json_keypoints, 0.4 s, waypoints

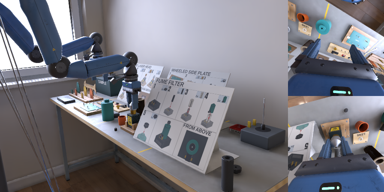R 444 -365 887, 0 0 -100, 26 97 0, 33. L 506 -53 990, 0 0 -100, 0 100 0, 94. Base. Camera -408 -1196 1208, 73 65 -23, 65 -76 -5
{"right": {"points": [443.9, -365.0, 1007.4, 436.8, -390.6, 887.5, 450.6, -339.7, 887.4]}, "left": {"points": [505.8, -53.1, 1110.4, 505.7, 3.9, 990.4, 505.7, -110.1, 990.4]}, "base": [0.0, 0.0, 0.000]}

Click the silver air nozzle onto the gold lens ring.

{"right": {"points": [444.1, -365.1, 1004.0, 438.3, -385.6, 884.0, 449.3, -344.8, 884.0]}, "left": {"points": [505.7, -53.2, 1110.3, 505.8, 3.8, 990.3, 505.7, -110.2, 990.3]}, "base": [0.1, -0.1, 0.000]}
